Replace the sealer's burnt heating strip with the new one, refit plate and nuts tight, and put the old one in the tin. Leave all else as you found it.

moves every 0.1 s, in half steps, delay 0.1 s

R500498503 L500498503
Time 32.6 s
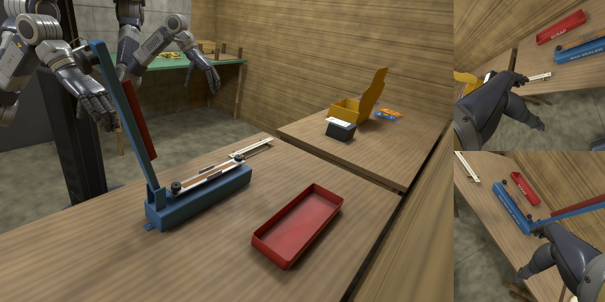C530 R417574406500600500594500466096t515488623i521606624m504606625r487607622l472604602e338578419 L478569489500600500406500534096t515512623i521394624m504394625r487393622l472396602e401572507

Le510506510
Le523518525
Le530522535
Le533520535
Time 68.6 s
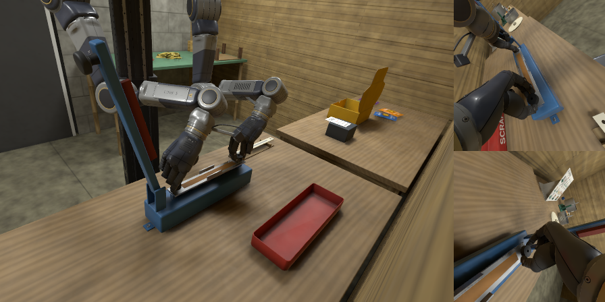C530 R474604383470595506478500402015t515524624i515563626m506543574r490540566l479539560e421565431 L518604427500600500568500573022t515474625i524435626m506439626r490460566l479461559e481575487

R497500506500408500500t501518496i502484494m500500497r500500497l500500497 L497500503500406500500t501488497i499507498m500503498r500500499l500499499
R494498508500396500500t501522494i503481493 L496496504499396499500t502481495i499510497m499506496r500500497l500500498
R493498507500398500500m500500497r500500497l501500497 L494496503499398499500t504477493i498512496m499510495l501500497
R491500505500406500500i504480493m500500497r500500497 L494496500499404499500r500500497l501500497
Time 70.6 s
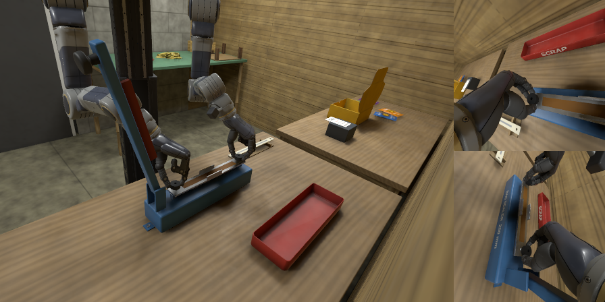C530 R474603384511595471593500536011t515527624i515562625m507545563r490543556l478542551e392575436 L518605429500600501401500515018t512472624i524437625m506439625r490457556l478458551e475577506

R497484500 L496498493499548501500t500502500i500498500m500498500
R497482503500502500500 L496500496499588501500t501502500i500496500m500497500
R491488514500514500500 L497498500500598500500t501503500i500495500m500497500
R481494526500528500500 L499498501499592499500t503505500i500494500m500491500r500502503l500501501
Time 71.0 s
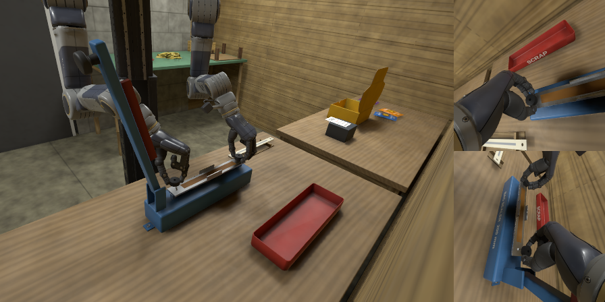C530 R473600384511595471594500534011t515527624i515562625m507545563r489543556l478542551e392575436 L518605427499600501417499556025t512475625i524434625m506435625r490458556l478458551e474576513

R478496532500536500500 L500498503499588499500r500501506l501502505
R477496533500540500500 L500498503500586500500t502502500m500495500r500501505l500502504
R475496535500542500500 L499500501500586500500t501500500l501501506
R475502538500544500500 L500500500500588500500t501499500m500501500r500500502
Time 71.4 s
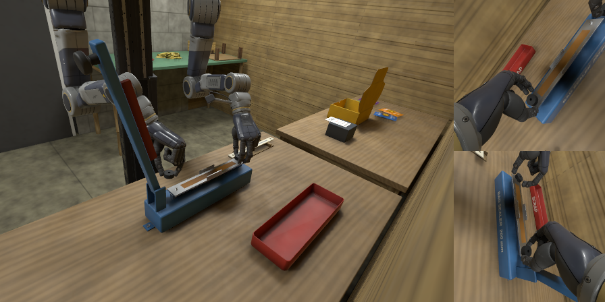C530 R468599391502595469600500507011t515527624i515562625m507545563r489543556l478542551e387577445 L518604428500600501470499595035t514479625i524429625m506428625r490459561l478460555e471576515

R472510540500546500500 L499498501500594500500r500500502l501500504
R469524543500548500500 L497498500500602500500r500500502l500500502
R465544547500552500500 L497498500500610500500r500500502
R465562547500550500500t503520494 L499498501500596500500r500500502
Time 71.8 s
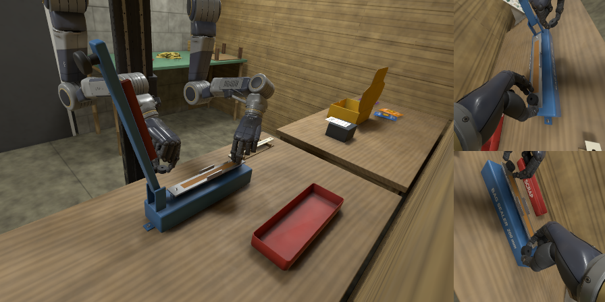C530 R461603400491595471596500471011t515527624i515562625m507545563r489543556l478542551e378576457 L518605428501600501543499590034t515478625i524429625m506429625r490460564l479461559e475577498

R474574536499538501500 L499498501500552500500r500500502
R482574522499524501500
R491564511
R496550504 L499498501500500500500
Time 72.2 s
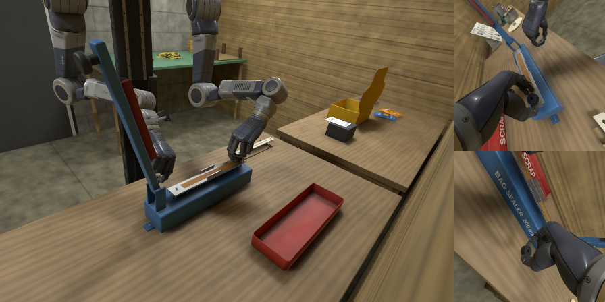C530 R456619407483595473585500448011t516527624i515562625m507545563r489543556l478542551e371574464 L518604428500600500570500571034t515478625i524429625m506429625r490460566l478461560e482575487

R497536500
R499522499
R499508499
R499502501
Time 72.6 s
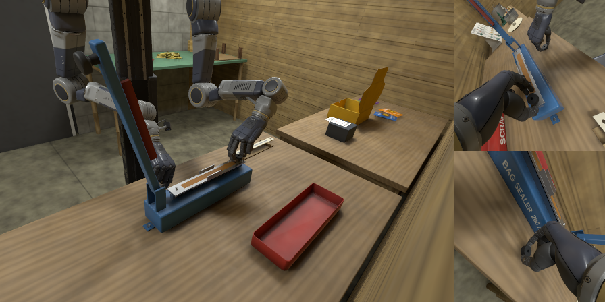C530 R456626406483595473585500448011t516527624i515562625m507545563r489543556l478542551e370574465 L518604427500600500570500571034t515478625i524429625m506429625r490460566l478461560e482575487

hold
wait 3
L498498504
hold
hold
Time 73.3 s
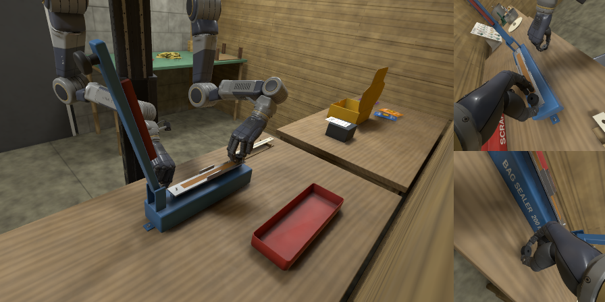C530 R456626407484595473585500448011t516527624i515562625m507545563r489543556l478542551e370574465 L518604428500600500570500571034t515478625i524429625m506429625r490460566l478461560e482575487

hold
Lt500495500i500505500m500505500
hold
Lt500495500i500505500m500505500
Lt500495500i500505500m500505500
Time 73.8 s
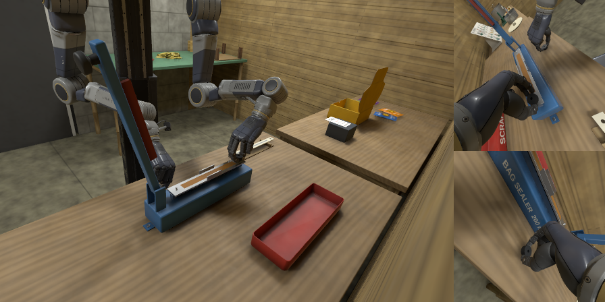C530 R456626407483595473585500448011t516527624i515562625m507545563r489543556l478542551e370574465 L518604428500600500570500571025t515474625i524433625m506433625r490460566l478461560e482575487

Lt499500500i500505500m500505500
L497498500500492500500i499500500m500505500
L499500501500450500500t501491498i499503499m500503499r500500499
L500500503500408500500t502481495i499507498m500505497r500500497l500500497
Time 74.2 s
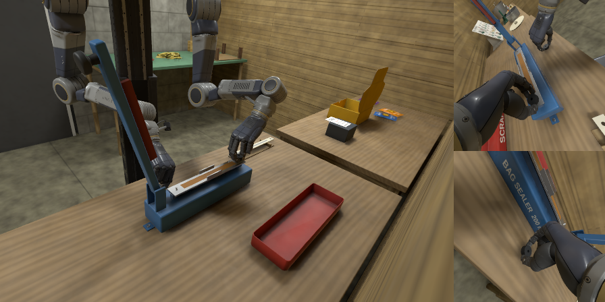C530 R456626406483595473585500448011t516527624i515562625m507545563r489543556l478542551e370574465 L518604427500600500565500576023t515474625i524435626m506438626r490460566l478461560e481575488

R497500503499502499500 L497498503500396500500t503478493i499510497m500506496l501500497
L496498501499398499500t504478493i499511496m500507496r500500497
L497498500499404499500t506480493r500500497l501499498
R499500499 L496496498499412499500m499508497l501500498
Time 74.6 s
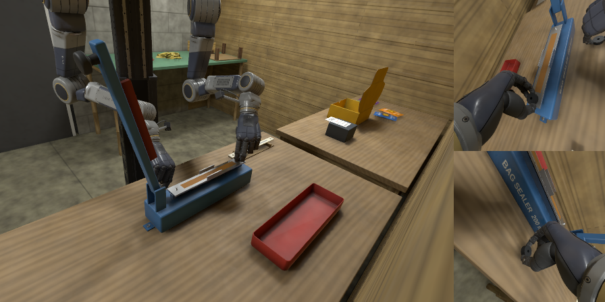C530 R456626407484595473585499447011t516527624i515562625m507545563r489543556l478542551e370574465 L518604428500600501484499599018t512470624i524436625m506438624r490460562l479460556e471576511

L496496498499414499500r500500497l500500498
L496496498499414499500t507480494l500500498
L497496497499414499500m500507497r500499497l500500498
L496498496499408499500
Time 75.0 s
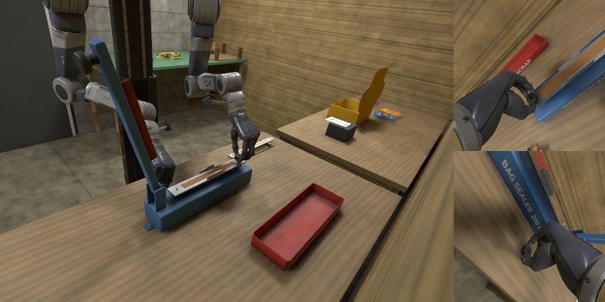C530 R456626407484595473585500447011t516527624i515562625m507545563r489543556l478542551e370574465 L518604429500600501433499574017t513470624i525436625m505439624r490460559l479460554e472576517

L496498496499398499500t508480493r500499498l500499498
L499494496499410499500
L499492496501450499500
L499490496t508479493i497511497r499499499l500499499
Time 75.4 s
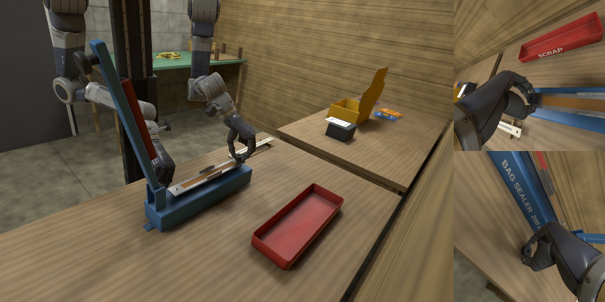C530 R456626407484595473585499447011t516527624i515562625m507545563r489543556l478542551e370574465 L518604429500600500401500516018t514471624i524436625m506439624r490459557l479459552e475577506

Rt501520494
L500498500500500500500t503485496i498511497m500502499
Lt501487497r500499499
hold
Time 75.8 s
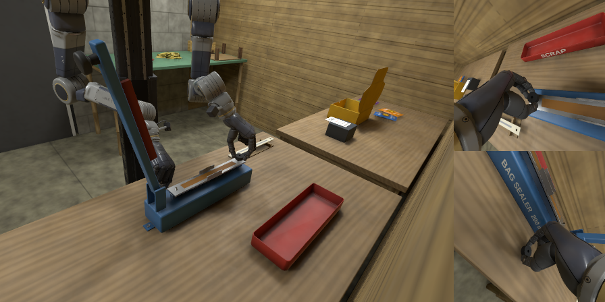C530 R456626406484595473585500447011t515527624i515562625m507545563r489543556l478542551e370574465 L518603428500600500401500515018t517470624i524434626m506439624r490458556l478458551e475577505

Lt501487496
hold
L499496501
L499490501
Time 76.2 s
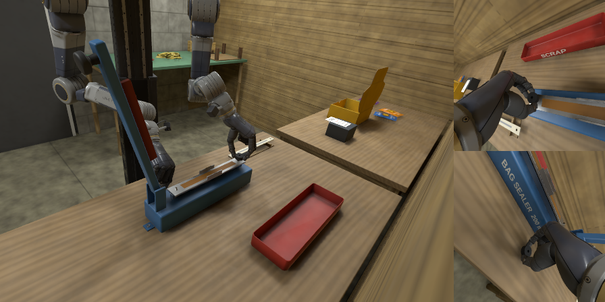C530 R456626406484595473585499447011t515527624i515562625m507545563r489543556l478542551e370574465 L518603428500600500401500515018t516470624i524434626m506439624r490457556l478458551e475577505

L499484501
L497482503500502500500
L486484511500516500500
L470492523500536500500
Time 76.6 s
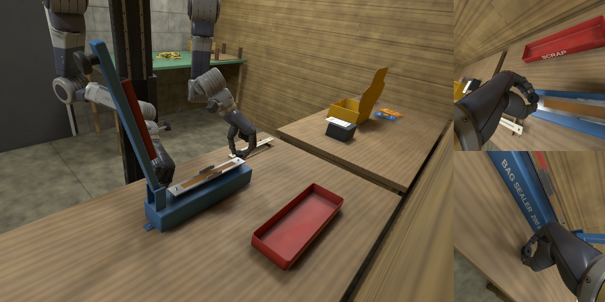C530 R456626406484595473585500447011t515527624i515562625m507545563r489543556l478542551e370574465 L517600428500600500402500517018t516470624i524434626m506439624r490457556l478458551e475577504

L458496531500548500500
L454498536500554500500
L452504537500556500500m500502500
L451514538500556500500
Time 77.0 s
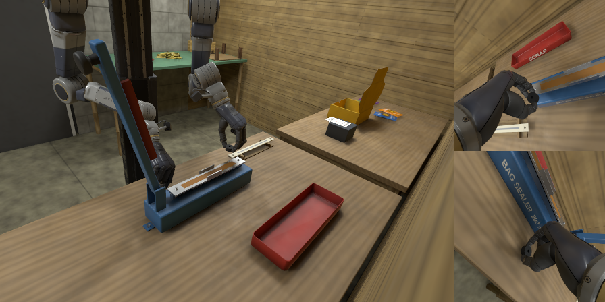C530 R456626407484595473585499447011t515527624i515562625m507545563r489543556l478542551e370574465 L507600436500600500418500557018t516470624i524434626m506439624r490457556l478458551e473574525

L448534538500556500500e505462598
L448554538499554501500e513454598
L458568534499544501500t501486496i498512496m500503499
L471576525500530500500t502484495i498513496m500504498
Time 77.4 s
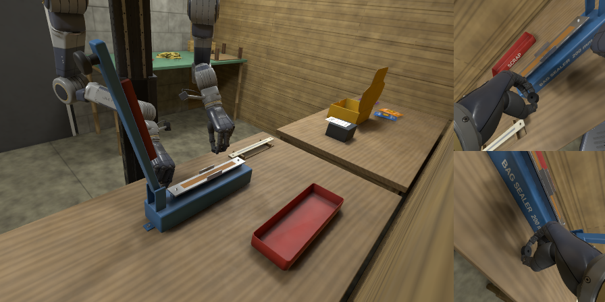C530 R456626407484595473585500447011t515527624i515562625m507545563r489543556l478542551e370574465 L497609443500600500444500583018t516470624i524434626m506439625r490457556l478458551e474567541

L484572512500516500500t502487497i498512497m500502499
L493560504t503486496i498512496m500503499
L497544500t502487496
L500528500i498511496m500502499
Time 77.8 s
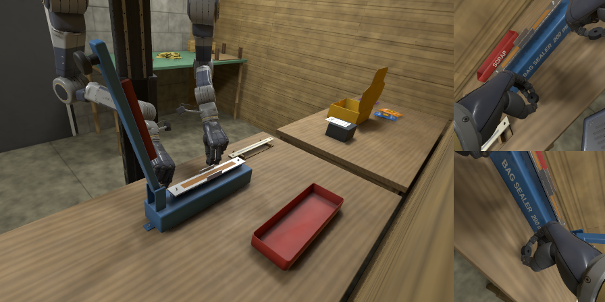C530 R456626407484595473585500447011t515527624i515562625m507545563r489543556l478542551e370574465 L494623446500600500453500588018t515470624i524435625m506439625r490457556l478458551e475563547

L500514500t503487496
hold
hold
Rt502517495i503483494 Lt503489497i498509498
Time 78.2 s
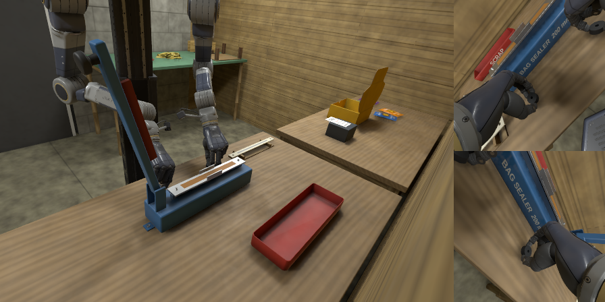C530 R456626407484595473585500447011t515527624i515562625m507545563r489543556l478542551e370574465 L495626445500600500453500588018t515470624i524435625m506439624r490457556l478458551e475564546

Rt500507498i501493498 Lt501495499i499504499m500501500
Rt500499500i500501500 Lt500501500i500499500m500499500
R499498501t500498500i500502500 L499498501t500502500i500499500m500498500
R499488501t500497500i500503500 L499488501t500503500i500497500m500497500
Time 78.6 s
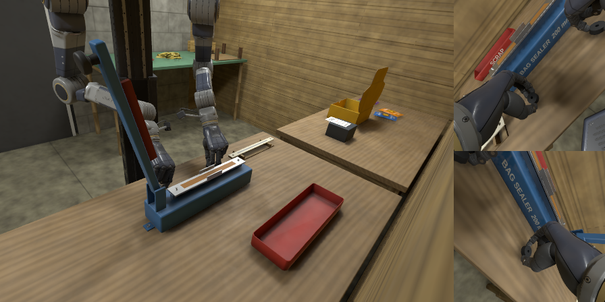C530 R456626407484595473585500447014t515525624i515564625m507545563r489543556l478542551e370574465 L495626445500600500453500588021t515472624i524433625m506438625r490457556l478458551e475564546

R499476501t500497500i500503500 L499476501t500504500i500496500m500496500
R500464500t500491500i500511500m500500503r500499502l501498502 L499464501t500510500i500490500m500488500r500501504l500501503
R499458501t500491500i500513500m500498507r500498506l500499503 L497458500t500512500i500490500m500486501
R499470501m500499509r500499505l501498505 L497470500r500502507l501502506
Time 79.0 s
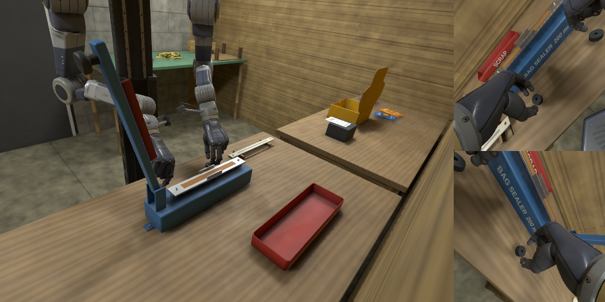C530 R456619407484595473585499447027t515517624i515574625m507544566r490541559l478541553e370574465 L494619446500600500453500588041t515481624i524424626m506426625r490458559l478459553e475563547

Ri500505500l500499503 Lm500495500l500501503
Rm500501504r500500502 Lr500500503l500500503
Rr500500502l500500502 L500500500i499499500r500500502l500500502
Rm500500502 Lr500500502
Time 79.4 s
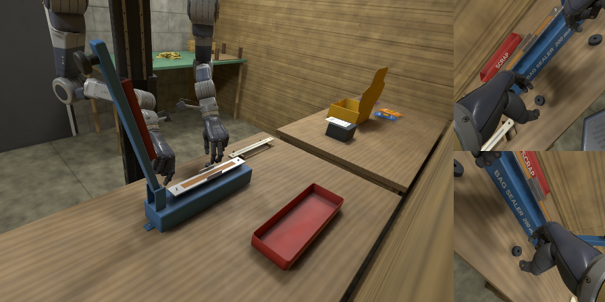C530 R456618407484595473585500447032t515514624i515579625m507544573r490541562l478540556e370574464 L494618446500600500453500588049t515486624i524421626m506421625r490459563l478460557e475563547

Rr500500502
Rt500499500i500502500 Lr500500502l501500501
Rt500494501i501508501m499501511 Lr500500501
Rt500485501i504515501m498513533l501500501
Rt500478500i507521500m499544547r500499501 Ll500501501
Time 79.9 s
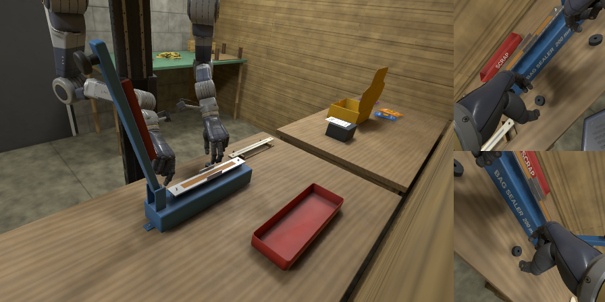C530 R456618407484595473585500447035t515512624i515582626m506543577r490541565l478540558e370574464 L494618445500600500453500588050t515486624i523421626m506421625r490460566l479460559e475563547

Rt501481498i506518498m501557536
Ri505510498m502540515r500499501l500499501
Rt500495499m501524501
Ri501501500
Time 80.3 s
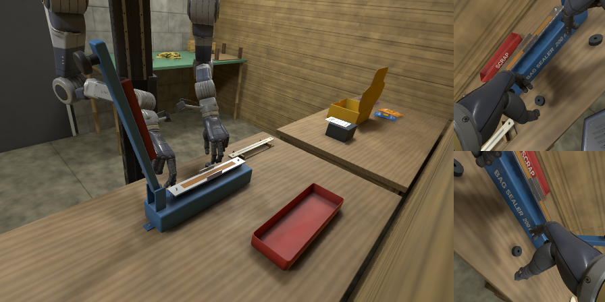C530 R456618407484595473585500447096t515489623i523605624m506598626r490540566l478539559e370574464 L494618445500600500453500588050t515486624i523421626m506421625r490460566l479461560e475563547

hold
Rm500502500
R499486501t500508501i500489501m500490500 L506496506500498500500t500495500i500505500m500505500
R499464501t500516501i500487500m500487500 L518488513500494500500
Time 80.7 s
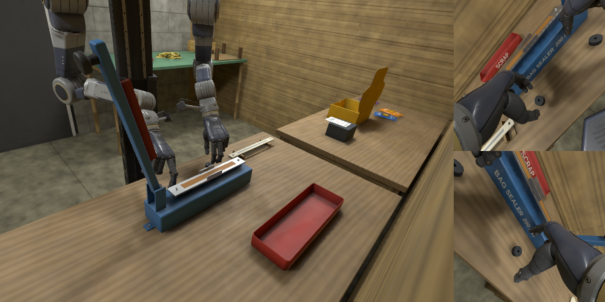C530 R456617407484595473585500447096t515488623i524604625m506606625r490540566l478539559e370574464 L494618446500600500453500588050t515486624i523421626m506421625r490460566l479461560e475563547

R511442500501500499500t500515501i500488500m500488500 L531478521500490500500t500495500i500505500m500505500
R530428499506504494500t500512500i500490500m500488500 L543470528500486500500t500499500i500501500m501500500e498488516
R555434497510510490500i500496500m500495500 L554464534500484500500t500495500i500503500m500502500r500500499l500500499
R586458495514514486500i500497500m500498500 L560460537500482500500t500498500i500502500m500501500r500501500l500499500
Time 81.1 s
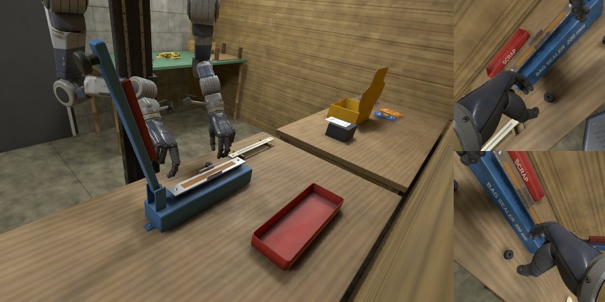C530 R459606407485596475584499446071t515505624i524589625m506591625r490540566l478539559e374575460 L501613450500600500446500584040t515481624i523426626m506426625r490460566l479461560e474561549

R602478494517516483500t500505500i500499500m500498500 L559460535500480500500t500495499i500504499m500503499r500500499l500500499
R602486494516516482500t500513500i500494500m500494500r500501498l501501498 L554464534500482500500t499500500i501500500m500501500r500500501l501500500
R589488495515514483500t500503500i500498500m500498500r500501500l501500500 L545470529501486499500t500501500i500499500
R574488496513512485500t500496500r500500501 L535474525501488499500m500499501
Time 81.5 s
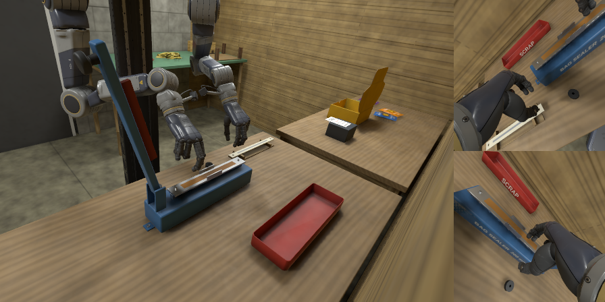C530 R481600406494599487577496437058t515513624i524585625m506586625r490540565l478539559e390576442 L514605457500600500435500576033t515477624i524429625m506428625r490460566l479461559e471559552

R557490499510510488500i500502500m500501500 L528478520500490500500
R541494500507508493500 L519482515499494499500
R524496499504504496500 L511490509499496499500
L504496504500498500500
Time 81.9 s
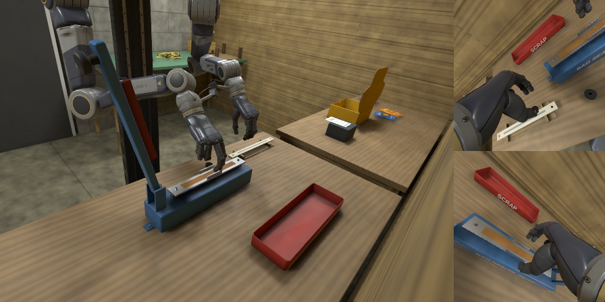C530 R495598405502600496571496430061t515509624i524585625m506585625r490540566l479539559e401573434 L521600462500600500430500571036t515479624i523427625m506428625r490460566l479461559e470559551

R499498501500500497500
hold
hold
hold
